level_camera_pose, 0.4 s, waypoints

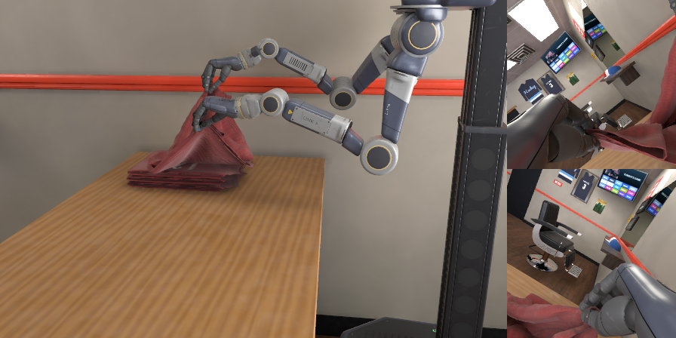R -149 211 1683, -46 87 -15, -89 -46 7, 0, tips 15 41 125, 23 51 126, 2 49 125, -12 47 122, -27 48 109. L -150 285 1412, -62 76 21, 72 65 -25, 0, tips 15 -47 125, 23 -57 127, 4 -47 125, -12 -47 122, -27 -49 110. Base. Camera 1309, 0 28 96, 100 0 0
R463553671454587485411454507000t500500500i500500500m500500500r500500500l500500500 L463571603438576521572565475000t500500500i500500500m500500500r500500500l500500500 B500500500

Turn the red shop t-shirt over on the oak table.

R478542671455588485411457514000t505537480i495477488m503489494 L462551571449581528571558461000t506463479i496526488m501509495
